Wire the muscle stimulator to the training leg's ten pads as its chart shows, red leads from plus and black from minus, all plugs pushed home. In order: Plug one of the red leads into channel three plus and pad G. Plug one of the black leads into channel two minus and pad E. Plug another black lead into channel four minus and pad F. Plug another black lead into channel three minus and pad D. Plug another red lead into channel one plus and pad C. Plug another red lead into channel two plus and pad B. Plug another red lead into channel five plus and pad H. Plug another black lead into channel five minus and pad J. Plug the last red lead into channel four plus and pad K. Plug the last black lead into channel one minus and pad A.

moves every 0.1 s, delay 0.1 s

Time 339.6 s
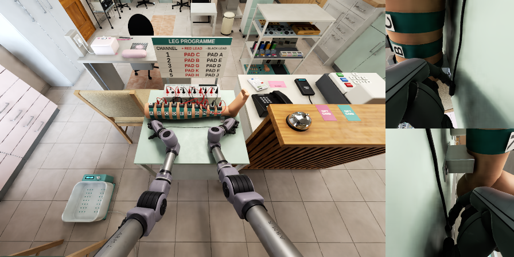C560 R571686358580560499517479596009t515530608i522563610m505544574r489540566l473538560e541630262 L431683352420560504503510401058t514503624i525404626m505456574r489460566l473463559e461640248 E500560

L498503500t501490495i499510494
L498503500t502488490i500510489
Lt502488486i499510486
Rt502500500 L499502499t501489488i499509490
L498501500501499500500t500490493i499510495
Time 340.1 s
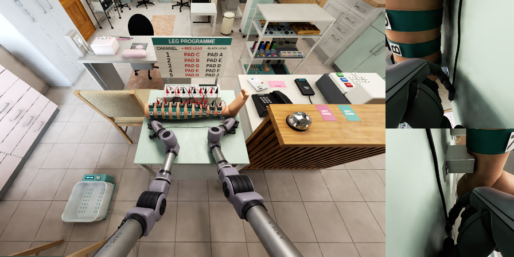C560 R571686358580560499517479596009t515530608i522563610m505544574r489540566l473538560e541630262 L430684352420560503503510401036t515489615i524420615m505456574r489460566l473463559e460640248 E500560

L497502500t500490498i499510499
L497502501501499500500t500490500i499511500
L497502500502499500500t500490500i499505500
Rt502499501 L497502500i499505500
L497503500501499500500t501499498i500507497m500500499r500500499l500500499
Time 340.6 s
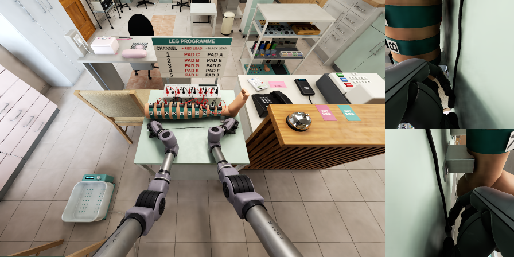C560 R571686358580560499517479596009t515530608i522563610m505544574r489540566l473538560e541630262 L429685352420560503505512401015t515475609i523434610m505456574r489460566l473463559e459640248 E500560

L498502500501499500500t501507500i500502500m500501500r500500501l500500501
L498501500502499500500t500504500i500501500r500500501l500500501
L499501499502499500500t500498501i500498501
L499501500502498500500
Rt502499501 L500501500502498500500t500497500i500501500
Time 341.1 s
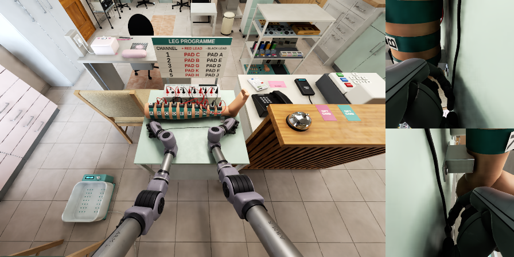C560 R571686358580560499517479596009t515530608i522563610m505544574r489540566l473538560e541630262 L428686352420560504507515401012t515474608i522438609m505457574r489460567l473463560e459640249 E500560

L500501500502499500500t501494497i500506497m500500498r500500498l500500498
L500501499502499500500t501489495i499511494m500500497r500500497l500500497
L500501499502498500500t501491496i499508496m500500497
L499501501502498500500t500503502i501494503m500500502r500500501l500500501
Rt503499501 L499501502502498500500t500505503i501492504
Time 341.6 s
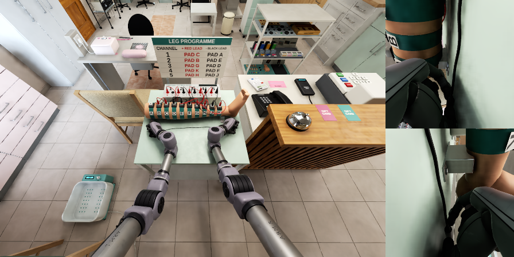C560 R571686358580560499517479596009t515530608i522563610m505544574r489540566l473538560e541630262 L428686352420560503510519402001t515466606i522444606m505457572r489460564l473463557e458640249 E500560

Rt503500500 Li501492504
Rt503500500 Lt500504503i500494503
R500501499 L500500499t500504502
Lt501503502
hold
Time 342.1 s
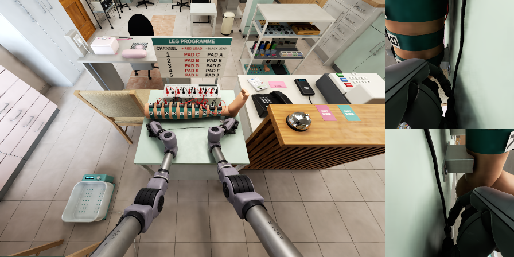C560 R571686358580560499517480596009t516529608i522563610m505544574r489540566l473538560e541630262 L428686353420560503512521403009t515470609i523435611m505457575r489460566l473463559e458639250 E500560

Rt502500500 Li500502499
Lt502501500i500503498
Rt501500500i500499500
Rt500504500i500496500 Lt501496499i500505499
Rt500505500i500495500 Li500505500
Rt500504500i500495500 L500502500i500505500
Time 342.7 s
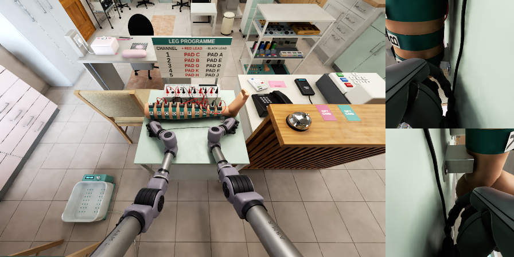C560 R571686358580560499517480596008t516530608i522562610m505544574r489540566l473538560e541630262 L428685353420560503512520403008t515471609i522437609m505457575r489460566l473463559e458639250 E500560

Rt500503500i500495500 Lt501497500i500505500
Ri500495500 Lt500498500i499505500
Rt500499499i500499499 Lt500497500i500505500
Rt501502498i500496497m500500499r500500499l500500498 Lt500500499i500501499
Rt501506496i499494495m500500497r500500497 Lt501496497i500504497m500500498r500500498l500500498
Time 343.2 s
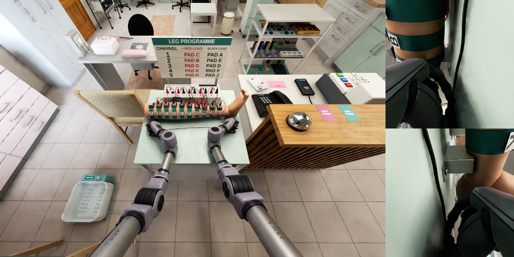C560 R571686358580560499517479596002t515533608i522557610m505544574r489540566l473538560e541630262 L428685353420560503512521403001t515466609i522444610m505457575r489460566l473463559e458639251 E500560

Rt501506497l500500497 Lt501493496i499507495m500500497r500500497
Rt500504499i499496499m500500497r500500497 Lt501492497m500500497l500500497
Rm500500497r500500497l500500498 Lt501492497i499508496m500500497r500500497
Rm500500497l500500498 Lt502492497m500500497r500500497l500500498
Rt501503499m500500497r500500497l500500498 Lm500500497l500500498
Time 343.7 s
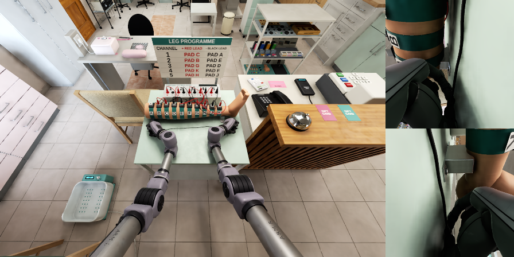C560 R571686358580560499517479596001t515534607i522556610m505544569r489540561l473538556e541630262 L428686353420560503512521403000t515465607i522444609m505457571r489460562l473463556e458639251 E500560

Rm500500497r500501497l500500498 Lm500500497r500500497l500500498
R500497499500500501500 L500497500500500499500m500500497l500499498
R499492498499500503500m500501497l500501498 L501492501500501497500
R498484498499499507500r500501499 L502484504499501493500t502494498i500507497m500500497r500499498l500499498
R497477500499498510500 L503478507498501490500t501497499i499504498m500500497l500499498
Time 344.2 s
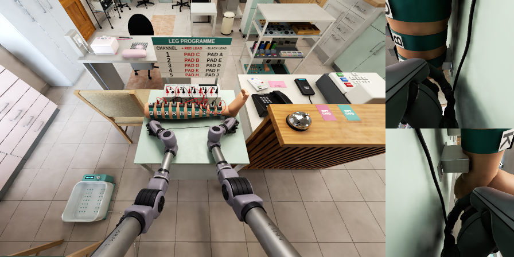C560 R571685358579562498517480596001t515534608i522556610m505544566r488541558l473538554e540632260 L428684353421562504511520403000t515465608i522444609m505457566r489460559l473462553e459639250 E500560

R496470501499498513500t501504499i500495497r500501499l500501499 L505470510498501487500t501496499m500499498
R494465502499498516500t501505498m500500499r500501499l500501499 L506464511498502484500t501495498i499505497m500499499r500499499l500499499
R493461502498497518500t501506498i499494496l500501499 L506460513498502482500t501494498i499506497m500499499l500499499
R492460502498497519500t501507497i499493495l500501499 L506461512498502481500t502493497i500507496m500499499r500499499
R489458501498497519500t501508497i499492495m500500499r500500499 L505461513498502481500t502492497r500499499
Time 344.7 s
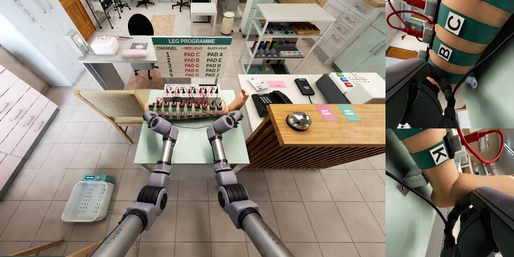C560 R567669358560580500517487598001t515534608i522556610m505545564r488543557l472540552e537635254 L431669358440580503513514402001t515466608i522444609m505456563r488458556l472460551e461637252 E500560

R487454499498497519500t502508497 L503459514497503481500t502491496i499508495
R484452496498497518500t502509497i499491495 L501458515497503482500
R483450494498497518500 L499458515497502482500i499509495
R481450492497497518500 L498458516498502481500t502491496
R480450490497497519500 L497457517498502481500
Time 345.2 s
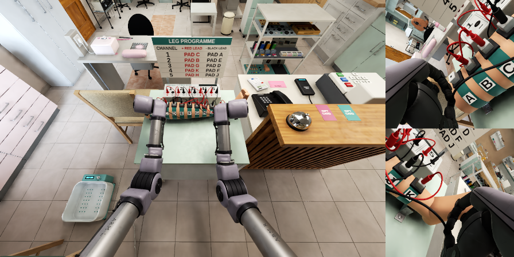C560 R558643357527596501513495599001t515534608i522555610m505545563r488543556l472540551e535631259 L433646366473596501511505401001t515465608i522444609m505455563r488457556l472460551e457627265 E500560

R479452489497497519500 L496456517497502482500
R479457490497498519500 L496456517497502482500
R479462490497498518500 L496457516498502482500
R480468490498498517500 L496459515498502482500
R483475491498498515500 L497465514498502484500
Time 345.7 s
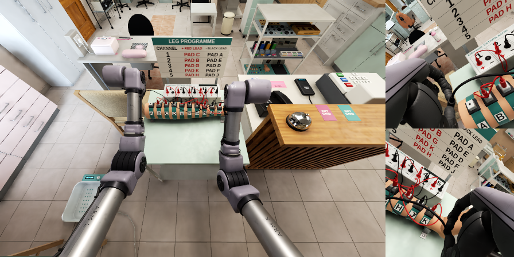C560 R545620351495600498507502600000t515535608i522555610m505545563r488543556l472540551e535623267 L433624375506600498507497400001t515465608i522444609m505455563r488457556l472460551e445610279 E500560

R488482494498498512500 L497473511499502488500
R494489497498499508500 L499484506500501493500t502493497i499508496
R497495499t502507497i499493496 Lt502496499i500505498
Rt502504498i500496498 Lr500500501
Rm500500501r500500501 Lm500500501l500500501
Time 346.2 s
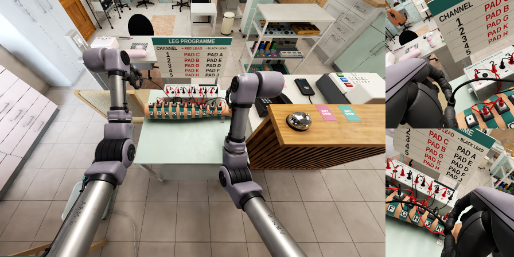C560 R540613349480598496504505600000t515535608i522555610m505545563r488543556l472540551e536620270 L433613379520598496505495400001t515466608i522445610m505455563r488457556l472460551e438598284 E500560

hold
hold
Rm500500501l500499501
hold
hold
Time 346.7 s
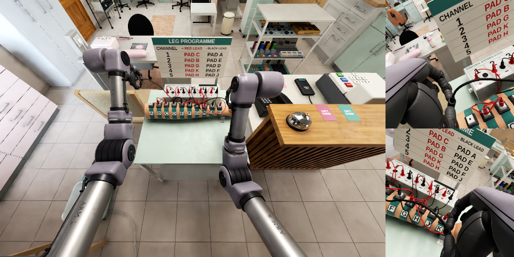C560 R540613349480598496504505600001t516534608i522555610m505545564r488543557l472540552e536620270 L433614379520598496505495400001t515466609i522445610m505455564r488457556l472460552e438598284 E500560

B505502500
B515505500
B528510500
R500499501 B540514500
B549517500
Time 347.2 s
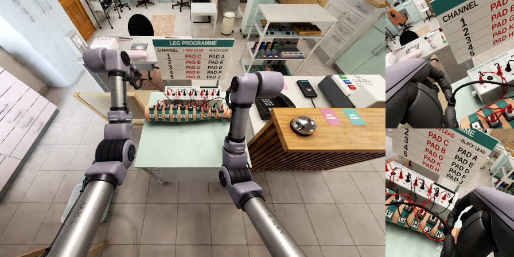C560 R542616351480598496505505600001t516534608i522555610m505545564r488543557l472539552e539623271 L435617382520598496504495400001t515466609i522445610m505455564r488457556l472460552e441602285 E500560

B557519500
B560521500
B560521499
B559521499
B554519500
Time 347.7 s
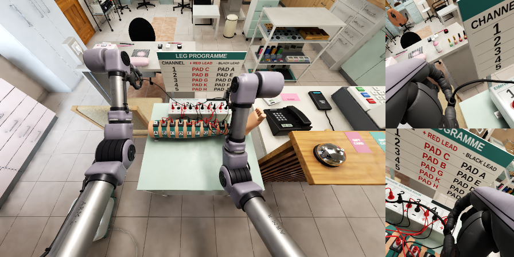C560 R541613348480598496505505600001t516534608i522555610m505545564r488543557l472539552e537620270 L434614379520598496504495400001t515466609i522445610m505455564r488457556l472460552e439598285 E500560

B547516500
B537513500
B526509500
B513504500
hold
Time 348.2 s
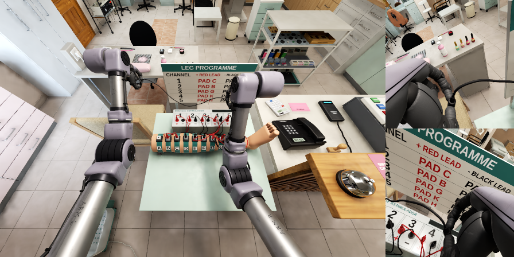C560 R543613346480598496505505600001t516534608i522555610m505545564r488543557l472539552e540620266 L436613376520598496505495400001t515466609i522445610m505455564r488457556l472460552e442598281 E500560

hold
hold
hold
hold
hold
